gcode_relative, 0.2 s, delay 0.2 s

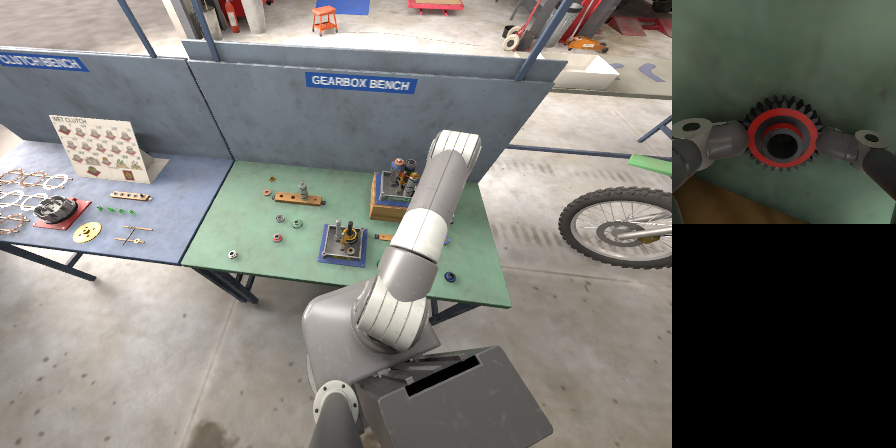R 489 -529 5, 0 0 -100, -100 -4 0, 47, tips 0 -37 159, 30 117 163, 0 33 160, -30 117 163. Base. Head -19 58. Camera 5 136 892, 51 -18 -84, -33 -95 0

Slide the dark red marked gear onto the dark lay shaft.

G91 G1 X-1.2 Y0.9 Z12.0 A0.0 B0.0 C0.0 S32.0
M100 (index) 0.0 -2.7 1.6
M100 (ring) 0.0 -1.9 1.0
